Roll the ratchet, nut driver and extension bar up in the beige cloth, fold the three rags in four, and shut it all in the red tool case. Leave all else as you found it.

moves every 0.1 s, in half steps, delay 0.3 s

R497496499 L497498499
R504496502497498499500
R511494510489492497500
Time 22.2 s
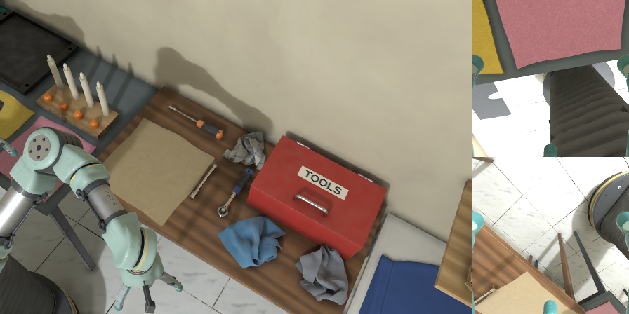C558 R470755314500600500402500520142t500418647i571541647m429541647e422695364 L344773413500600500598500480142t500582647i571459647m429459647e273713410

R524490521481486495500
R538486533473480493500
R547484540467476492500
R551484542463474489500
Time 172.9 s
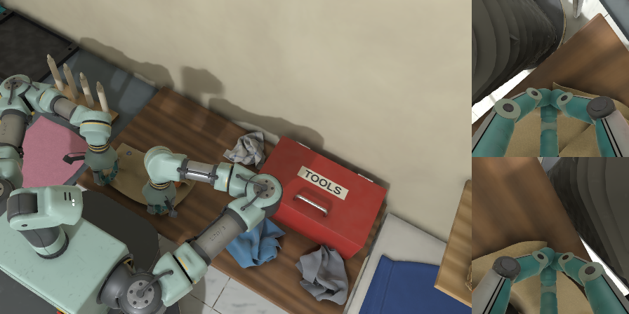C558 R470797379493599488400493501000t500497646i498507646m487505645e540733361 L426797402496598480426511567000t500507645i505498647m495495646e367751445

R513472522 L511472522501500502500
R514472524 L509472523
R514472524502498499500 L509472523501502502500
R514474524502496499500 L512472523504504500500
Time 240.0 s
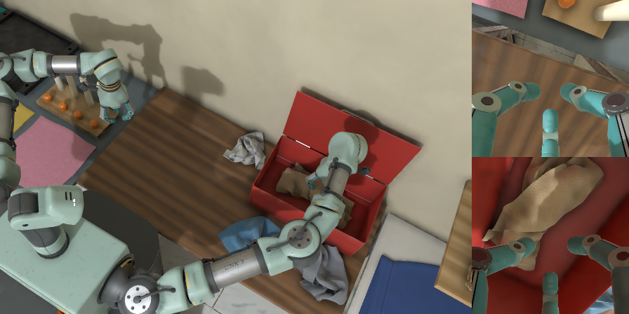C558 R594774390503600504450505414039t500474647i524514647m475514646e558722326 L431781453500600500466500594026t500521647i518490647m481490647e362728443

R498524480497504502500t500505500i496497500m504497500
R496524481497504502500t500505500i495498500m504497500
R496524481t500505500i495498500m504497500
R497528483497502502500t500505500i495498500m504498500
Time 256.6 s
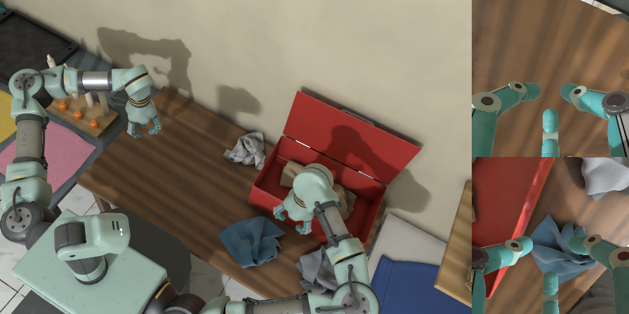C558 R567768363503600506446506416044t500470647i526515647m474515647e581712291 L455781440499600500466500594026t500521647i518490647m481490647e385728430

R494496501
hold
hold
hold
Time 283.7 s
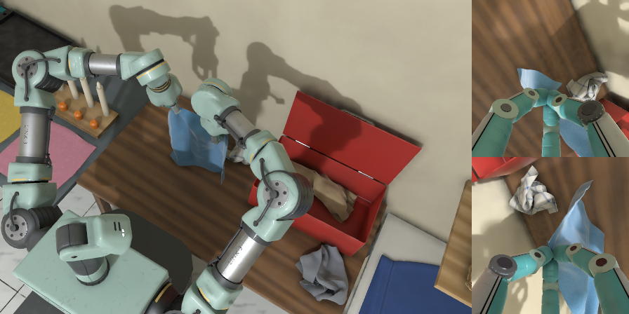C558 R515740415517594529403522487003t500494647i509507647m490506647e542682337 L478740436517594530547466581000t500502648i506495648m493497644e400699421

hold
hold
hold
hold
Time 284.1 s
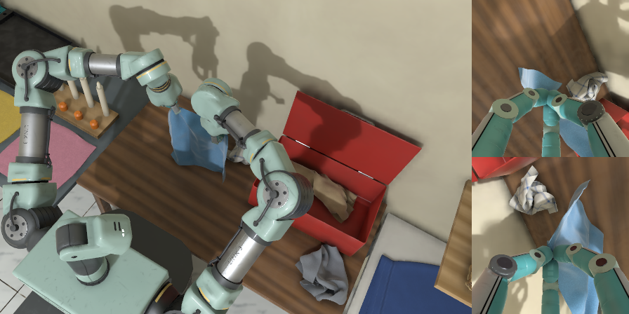C558 R515740415517594529403522487003t500494647i509507647m490506647e542682337 L478740436517594530547466581000t500502648i506495648m493497644e400699421

hold
hold
hold
hold
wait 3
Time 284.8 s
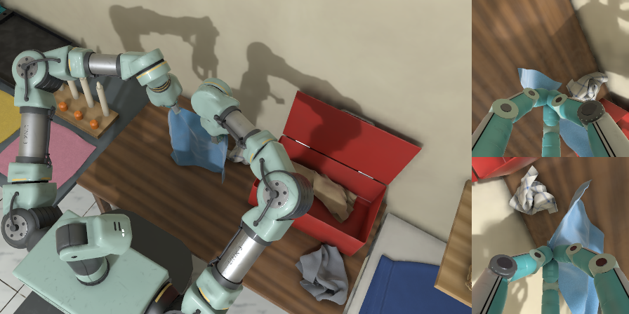C558 R515740415517594529403522487003t500494647i509507647m490506647e542682337 L478740436517594530547466581000t500502648i506495648m493497644e400699421

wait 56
R500500496 L499500494
R498504492 L497502490498502501500
R494508485498500501500 L494508485
R489514481 L489514481497500502500
R485518474497500502500 L486520476497500502500
R484522472497500502500 L484522472497500502500
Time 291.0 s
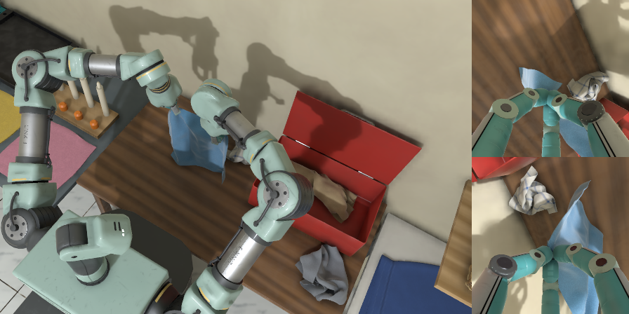C558 R514741414517594529403522487003t500494647i509507647m490506647e542682337 L478740435517594529548466581000t500502648i506495648m493497644e399700421

R484524470495500503500 L483524468497500502500
R483524468495500503500 L483524468495500503500
R483526468495500503500 L483524468495500503500
R483526468495500503500 L484524470495500503500
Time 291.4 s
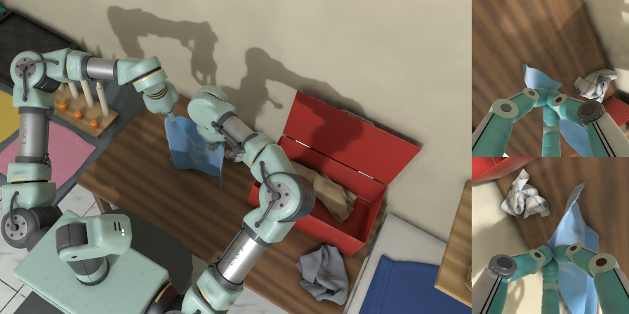C558 R512745410516595527403520486003t500494647i509507647m490506647e543682336 L475745431516595527548468582000t500502648i506495648m493497644e397701422

R484524470495500503500e502500499 L483524468495500503500
R483524468495500503500 L483524468495500503500
R483524468495500503500 L482524469495500503500
R482526469495500503500 L482526469495500503500
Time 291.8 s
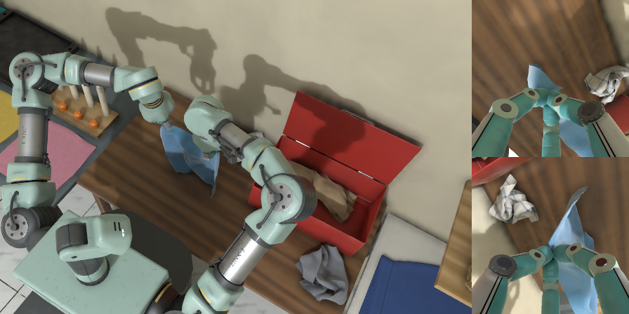C558 R509750405514596524403518486003t500494647i509507647m490506647e544682336 L472749426514596524549472583000t500502648i506495648m493497644e396704423

R483524471495500503500 L483526471495500503500
R483524471495500503500 L484526470495500503500
R483524468 L484524470495500503500
R483526468495500503500 L483524468495500503500
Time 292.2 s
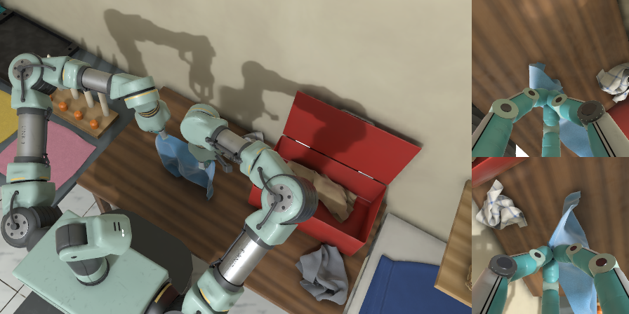C558 R506754400513597521402516485003t500494647i509507647m490506647e544682335 L469754421513597522549475584000t500502648i506495648m493497644e394706425

R483526468495500503500 L483524468495500503500
R484526470495500503500 L484526470495500503500
R485526471495500503500 L483526471495500503500
R485528471495500503500 L484528472495500503500
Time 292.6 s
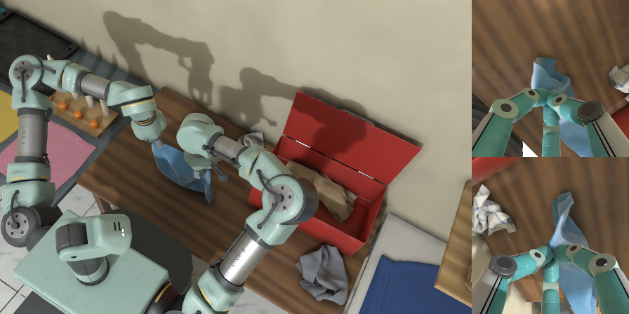C558 R503759395511598519402514485003t500494647i509507647m490506647e544683335 L467759416511598519549478584000t500502648i506495648m493497644e394709426

R484528472494500506500 L484528472495500503500
R484528472 L485528471495500503500
R485528471495500503500 L485528471493500504500
R485528471495500503500 L485528471
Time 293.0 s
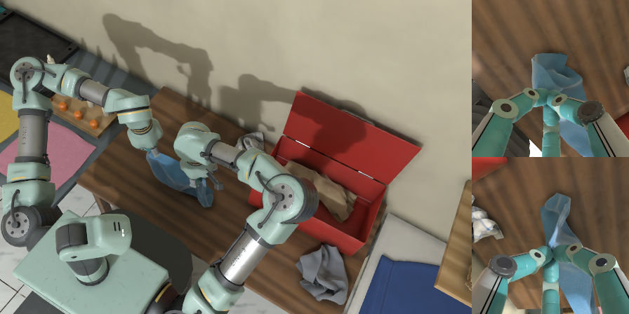C558 R500764390509598516402512484003t500494647i509507647m491506647e545684336 L464764411509598516550482585000t500502648i506495648m493497644e393712427

R485530471493500504500 L485528471495500503500
R484528472493500504500 L485528471495500503500
R485526474495500503500 L487526475495500503500
R488522477497500502500 L488522479495500503500
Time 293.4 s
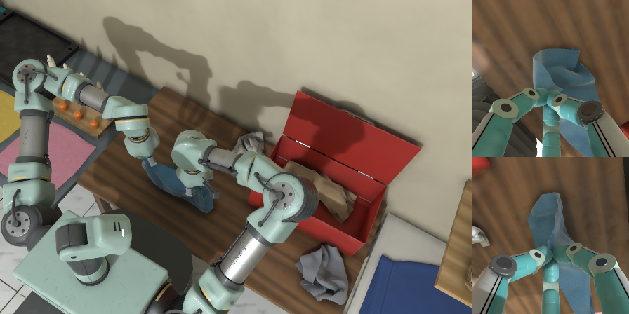C558 R498769385507599512402509484003t500494647i509507647m491506647e545685338 L461769407508599513550485585000t500502648i506495648m493497644e393715428

R492516482497500502500 L490516483
R495510487 L493510488497500502500
L497504490
R500502496
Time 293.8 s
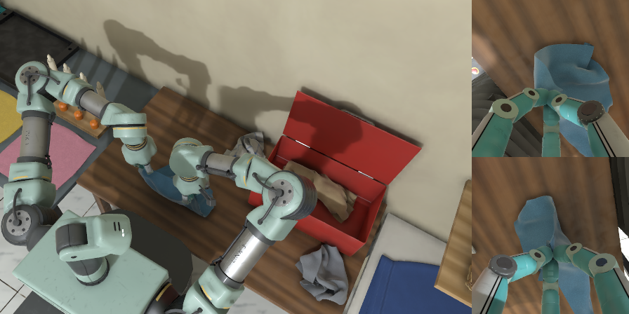C558 R495774382506599510402507484003t500494647i509507647m491506647e545687340 L459774403506599510550489586000t500502648i506495648m493497644e393718429

hold
L501498497
hold
hold
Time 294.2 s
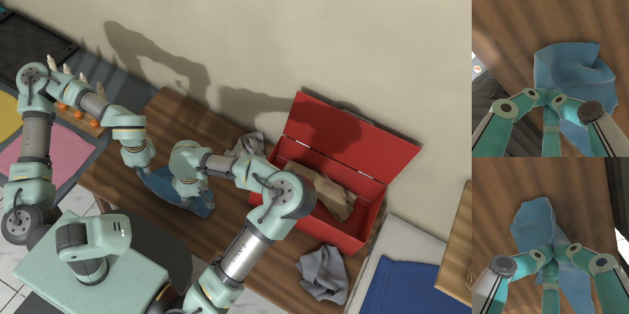C558 R495775381505599509402507484003t500494647i509507647m491506647e545687340 L458775402505599509550490586000t500502648i506495648m493497644e393719429

hold
hold
hold
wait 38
R497498495 L497498495
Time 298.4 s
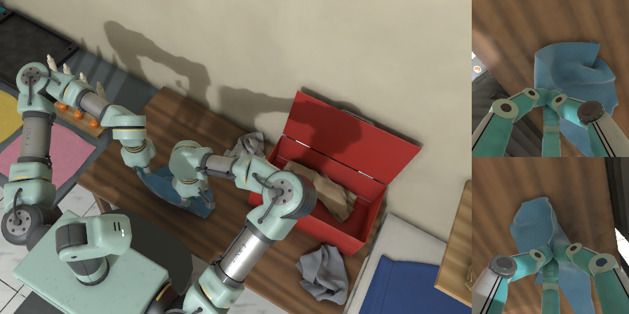C558 R495775381505599509402507484003t500494647i509507647m491506647e545687340 L458775402505599509550490586000t500502648i506495648m493497644e393719429

R494498490498500501500 L494498490498500501500
R492498482497500502500 L490498483497500502500
R487498475493500504500 L486498476495500503500
R483498468491500505500 L482500469493500504500
R480500463491500505500 L479500464491500505500
R482500462491500505500 L479500464490500506500
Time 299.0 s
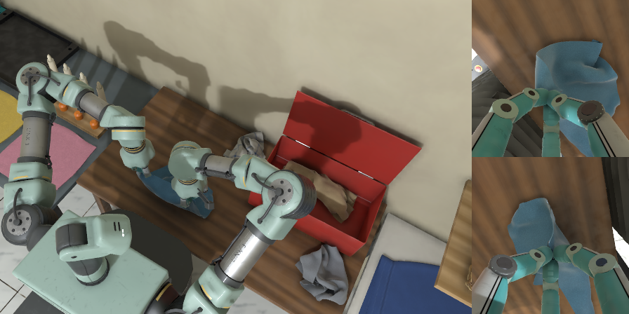C558 R494775379505600508402506484003t500494647i509507647m491506647e545687340 L457775400505600507550491586000t500502648i506495648m493497644e393719429

R482500466491500505500 L481498467492500507500
R487498475 L486498476494500506500
R492498482495500503500 L492498482
R496498489
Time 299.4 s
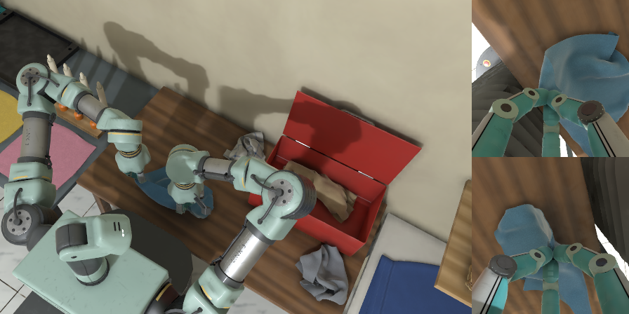C558 R491775373502600502401502484003t500494647i509507647m491506647e545687340 L454775395502600502551497586000t500502648i506495648m493497644e393720429

hold
hold
hold
hold
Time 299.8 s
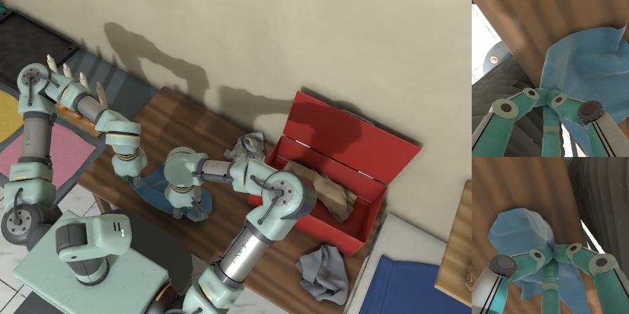C558 R489775371500600500401500483003t500494647i509507647m491506647e545687340 L452775392500600501551500586000t500502648i506495648m493497644e394720429

hold
hold
hold
hold
hold
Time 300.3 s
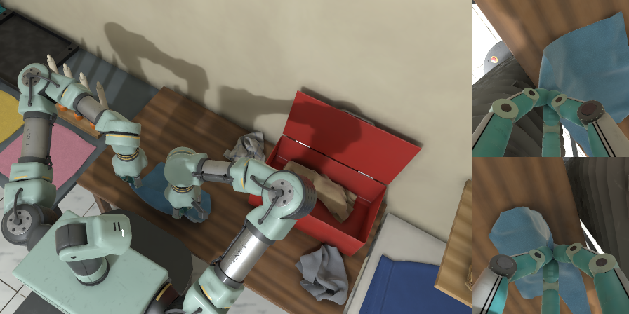C558 R489775371500600500401500483003t500494647i509507647m491506647e545687340 L452775392500600500551500586000t500502648i506495648m493497644e394720429

hold
hold
hold
hold
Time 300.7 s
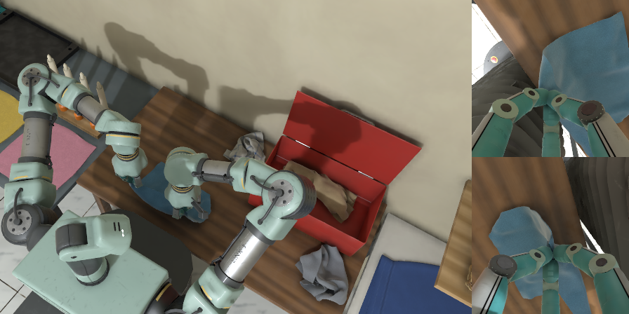C558 R489775371500600500401500483003t500494647i509507647m491506647e545687340 L452775392500600500551500586000t500502648i506495648m493497644e394720429

hold
hold
hold
hold
hold
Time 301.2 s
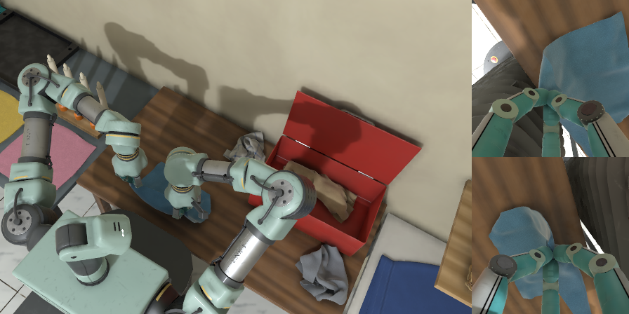C558 R489775371500600500401500483003t500494647i509507647m491506647e545687340 L452775392500600500551500586000t500502648i506495648m493497644e394720429

hold
hold
hold
hold
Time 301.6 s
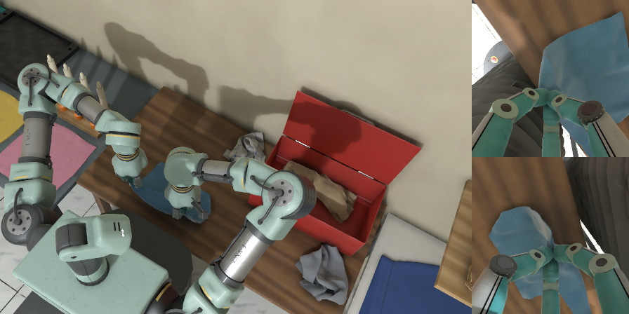C558 R489775371500600500401500483003t500494647i509507647m491506647e545687340 L452775392500600500551500586000t500502648i506495648m493497644e394720429

hold
hold
hold
hold
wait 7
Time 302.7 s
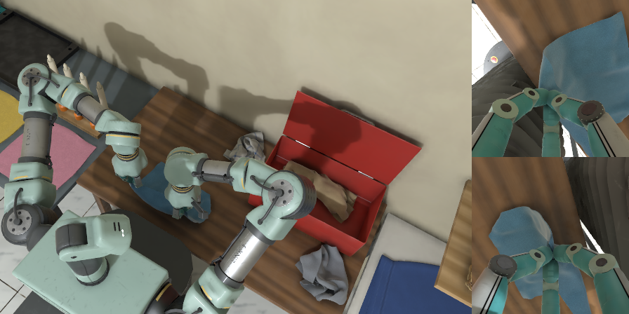C558 R489775371500600500401500483003t500494647i509507647m491506647e545687340 L452775392500600500551500586000t500502648i506495648m493497644e394720429

hold
hold
hold
hold
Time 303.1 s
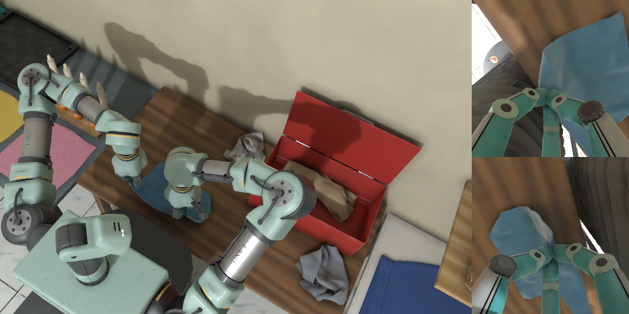C558 R489775371500600500401500483003t500494647i509507647m491506647e545687340 L452775392500600500551500586000t500502648i506495648m493497644e394720429

hold
hold
hold
hold
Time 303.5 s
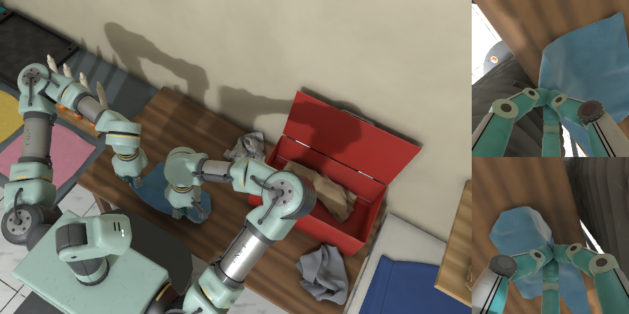C558 R489775371500600500401500483003t500494647i509507647m491506647e545687340 L452775392500600500551500586000t500502648i506495648m493497644e394720429

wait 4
R497498499 L496498498
R493498500 L493498500
R483498503 L484498505498502501500
R475498505498502501500 L479496508
R470496508 L472496512497502502500
R466496509497504502500 L469496514497502502500
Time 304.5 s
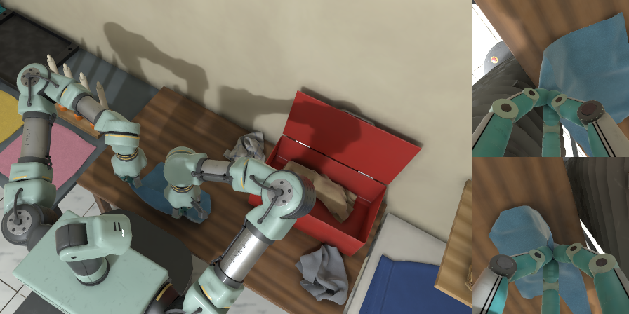C558 R488775371500600500401500484003t500494647i509507647m491506647e544687340 L451775393500600500551500586000t500502648i506495648m493497644e392720429

R464496510 L465496516497504502500
R462498511498504504500e467498522 L464496514
R462498511e467498522 L464496514498504501500
R462496511498504504500e468500521 L464496514497504502500
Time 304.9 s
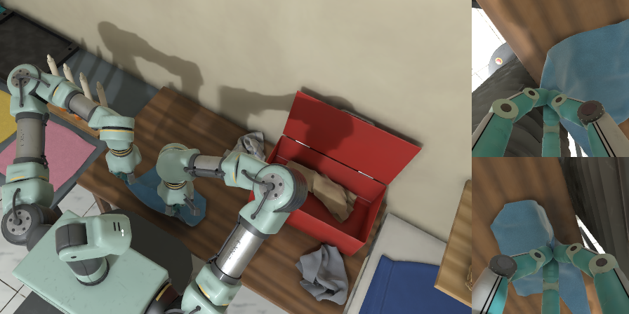C558 R483775373499600498401499485003t500494647i509507647m491506647e539686344 L446775395499600498552502585000t500502648i506495648m493497644e385721428

R466496509e473504521 L468496512
R470496508498504501500e476506519 L474498511
R479498503498502501500e483506515 L481498507498502501500
R485498502 L487498505
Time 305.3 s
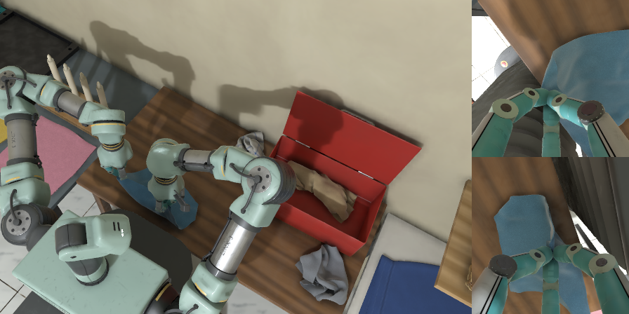C558 R476775375498600496401497487003t500494647i509507647m491506647e533686347 L440775398498600496554504584000t500502648i506495648m493497644e377722427

R493498500 L494496501
hold
hold
hold
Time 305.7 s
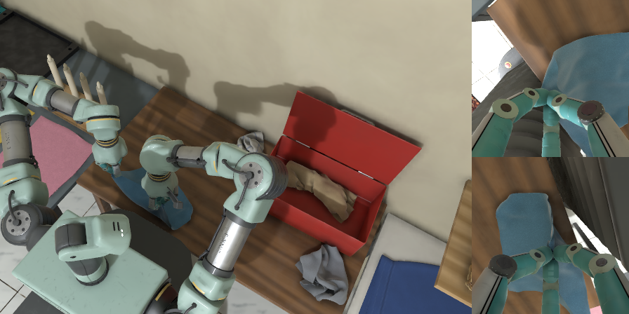C558 R473775376498600496401497488003t500494647i509507647m491506647e531686349 L437775400498600495555505583000t500502648i506495648m493497644e373722426

hold
hold
hold
hold
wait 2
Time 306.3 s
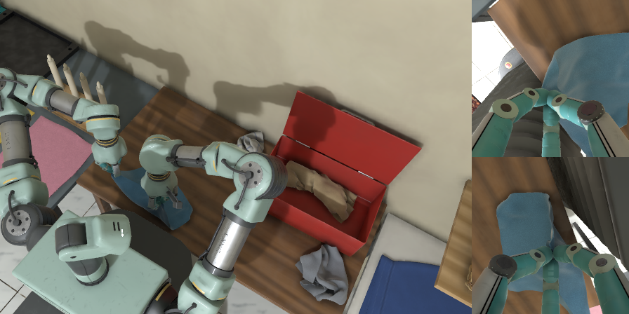C558 R473775376497600496401497488003t500494647i509507647m491506647e531686349 L437775400498600495555505584000t500502648i506495648m493497644e373722426

hold
hold
hold
hold
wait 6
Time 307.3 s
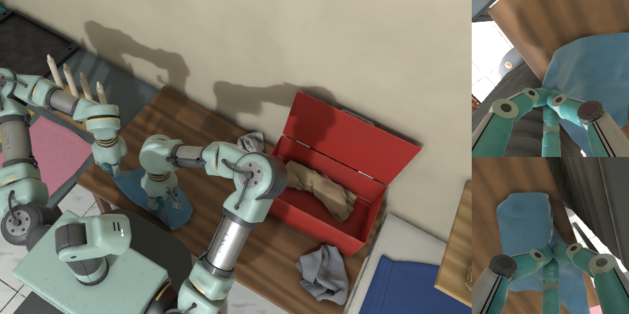C558 R473775376497600496401497488003t500494647i509507647m491506647e531686349 L437775400497600495555505584000t500502648i506495648m493497644e373722426

hold
hold
hold
hold
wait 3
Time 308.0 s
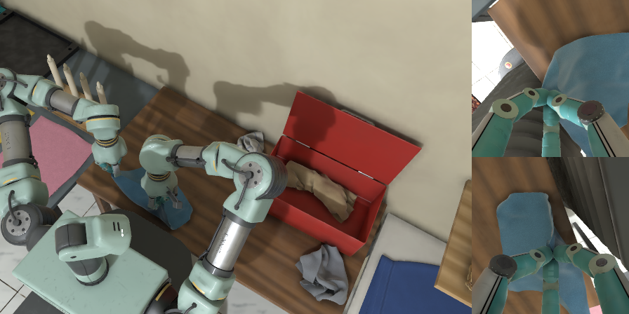C558 R473775376497600496401497488003t500494647i509507647m491506647e531686349 L437775400498600495555505584000t500502648i506495648m493497644e373722426

hold
hold
hold
hold
hold
hold
hold
hold
hold
hold
hold
hold
hold
hold
hold
hold
hold
hold
hold
hold
hold
hold
hold
hold
hold
Rm530482475
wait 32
R502492496e502494503 L502492496
R505486497502500499500 L504486495502500499500
R511474498503498498500 L509474495503498498500
R515464498505498497500 L511464496505498497500
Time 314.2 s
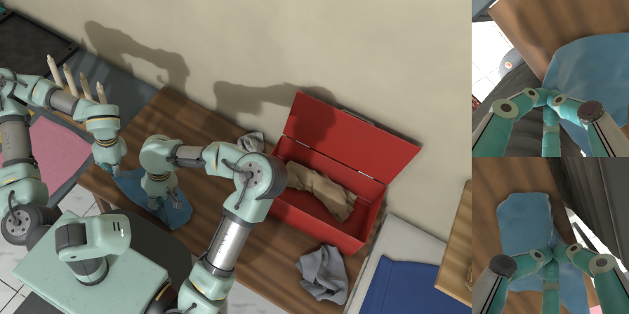C558 R473775376497600496401497488003t500494647i509507647m491506647e531686349 L437775400497600495555505584000t500502648i506495648m493497644e373722426

R521452499505496497500 L515450494505496497500
R522444498507496496500 L518442494508496498500
R523440500507494496500 L519440493508494498500
R523438500507496496500 L519440496507496496500
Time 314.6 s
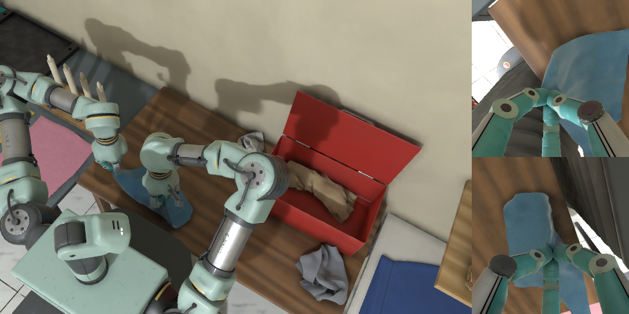C558 R475770376499600498401499487003t500494647i509507647m491506647e532682346 L438769399499600498554503584000t500502648i506495648m493497644e374718425

R522438501507496496500 L517438497507496496500
R518438503507496496500 L514438501507498496500
R514438504509498495500 L513438502509498495500
R511438507509500495500 L512436505509498495500
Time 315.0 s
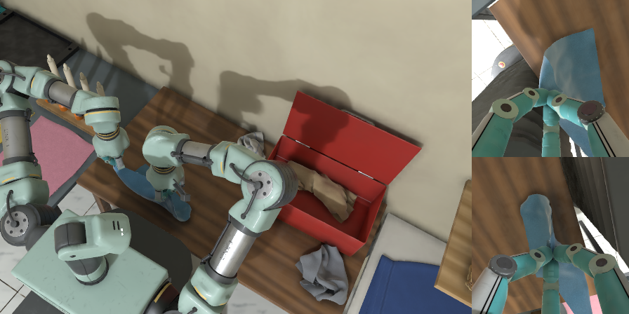C558 R479759377501600502401501484003t500494647i509507647m491506647e534678340 L442759399501600502551498586000t500502648i506495648m493497644e377712424

R510436508509500495500 L509436507509498495500
R508438509509500495500 L507436508509500495500
R507442508509500495500 L507442508509500495500
R506450506507500496500e487478478 L507448508507500496500
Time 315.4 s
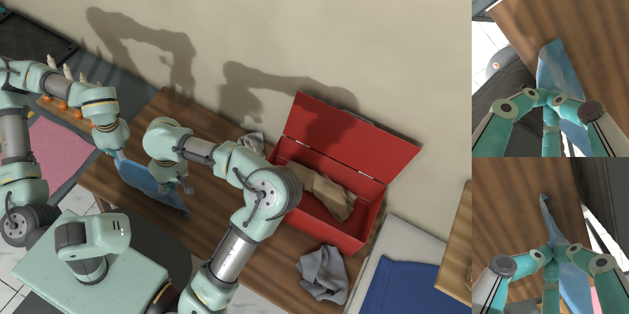C558 R481749379504600507401505484003t500494647i509507647m491506647e534673334 L444749400504600507550492586000t500502648i506495648m493497644e378705422

R505460504505500497500e488484484 L505462504506500499500
R504472502503500498500 L504472502504500500500
R503484501
L502492499502500499500
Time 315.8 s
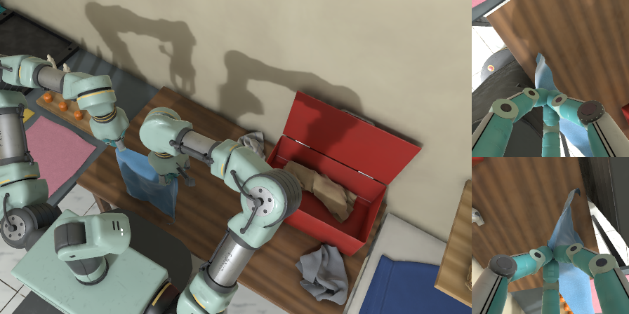C558 R482740381506599511402508484003t500494647i509507647m491506647e532669329 L445740402507599511550487586000t500502648i506495648m493497644e378700419

hold
hold
hold
hold
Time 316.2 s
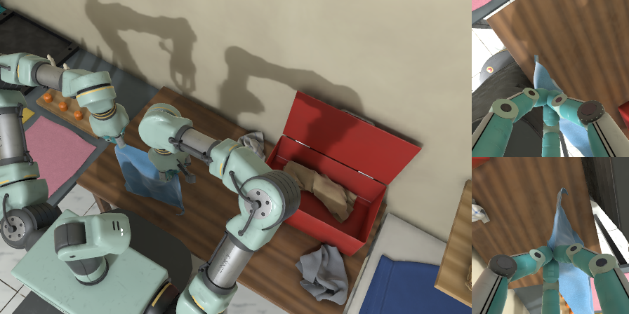C558 R483738381507599512402509484003t500494647i509507647m491506647e531669329 L445738403507599512550486585000t500502648i506495648m493497644e378699418

hold
hold
hold
hold
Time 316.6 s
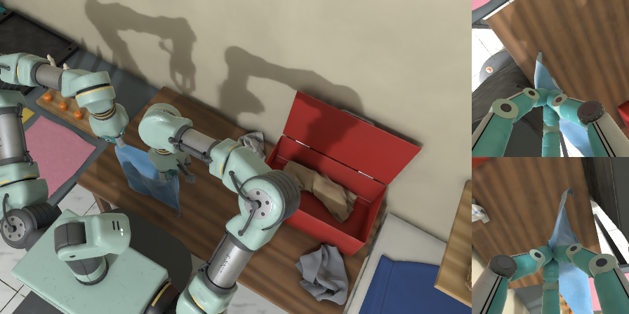C558 R483738381507599512402509484003t500494647i509507647m491506647e531669329 L445738403507599512550486585000t500502648i506495648m493497644e378699418

hold
hold
hold
hold
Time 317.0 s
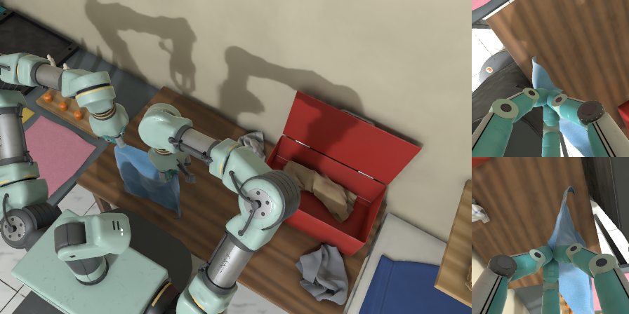C558 R483738381507599512402509484003t500494647i509507647m491506647e531669329 L445738403507599512550486585000t500502648i506495648m493497644e378699418

hold
hold
hold
hold
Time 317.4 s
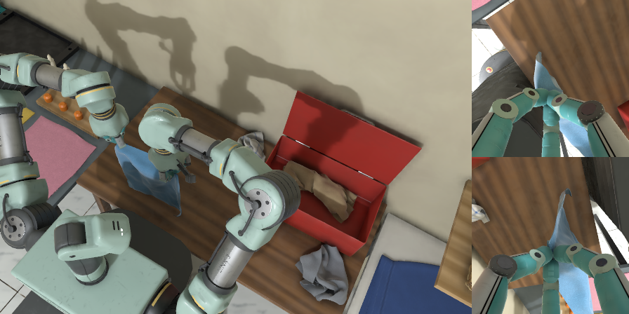C558 R483738381507599512402509484003t500494647i509507647m491506647e531669329 L445738403507599512550486585000t500502648i506495648m493497644e378699418

hold
hold
hold
hold
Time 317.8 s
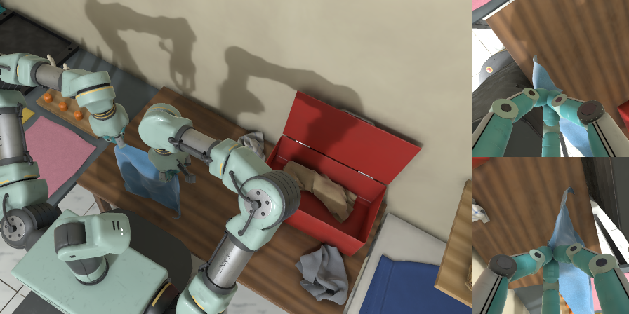C558 R483738381507599512402509484003t500494647i509507647m491506647e531669329 L445738403507599512550486585000t500502648i506495648m493497644e378699418

hold
hold
hold
hold
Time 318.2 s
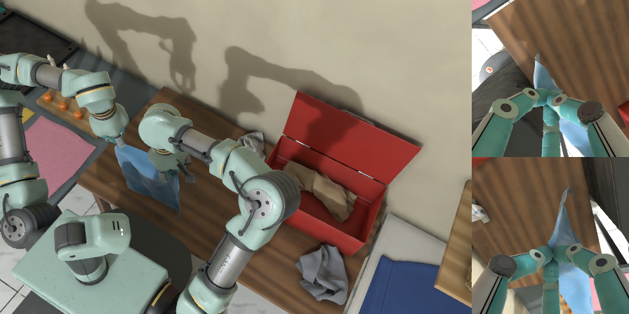C558 R483738381507599512402509484003t500494647i509507647m491506647e531669329 L445738403507599512550486585000t500502648i506495648m493497644e378699418

hold
hold
hold
hold
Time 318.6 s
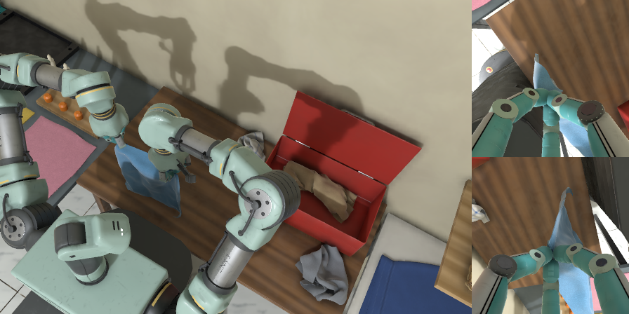C558 R483738381507599512402509484003t500494647i509507647m491506647e531669329 L445738403507599512550486585000t500502648i506495648m493497644e378699418

hold
hold
hold
hold
hold
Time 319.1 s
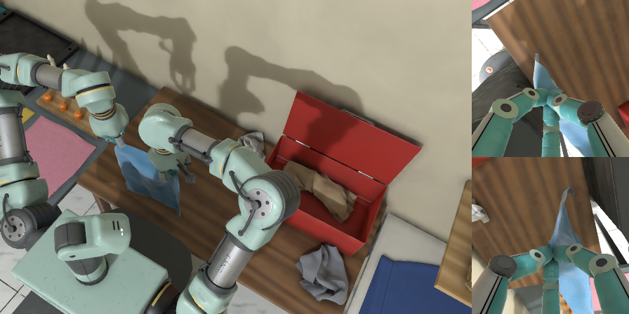C558 R483738381507599512402509484003t500494647i509507647m491506647e531669329 L445738403507599512550486585000t500502648i506495648m493497644e378699418

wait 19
R503500501 L503500501
R504504507502500499500 L504504507
R507510517 L508510518502500499500
R511516526503500498500 L512516528503500498500
R515522537503500498500 L514522536503500498500
R517526544503500498500 L517526541503500498500
R519530544505500497500 L519528544505500497500
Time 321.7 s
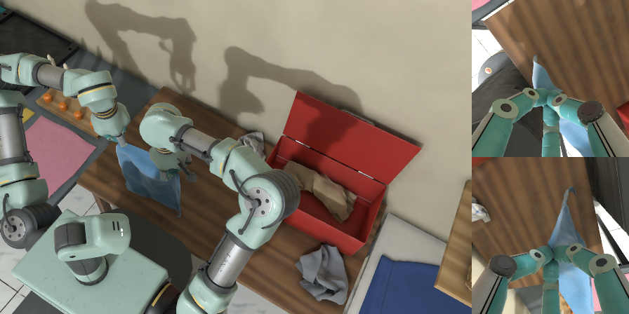C558 R484740384508599513402510484003t500494647i509507647m491506647e531670331 L446740406507599513550485585000t500502648i506495648m493497644e378700419

R521532543 L521530543
R522534541505500497500 L522532541505500497500
R523534540506500499500 L522534538
R524534537 L524534537505500497500
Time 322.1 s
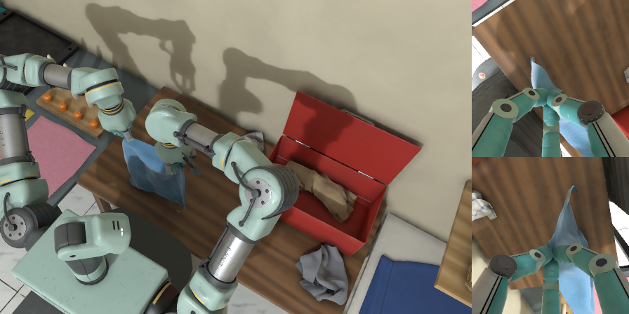C558 R487745392509598515402511484003t500494647i509507647m491506647e532674336 L449745414509598515550483585000t500502648i506495648m493497644e378704421

R524536537505500497500 L524536537505500497500
R524536537 L525534539
R524536537505500497500 L525536539505500497500
R525534539 L525536539
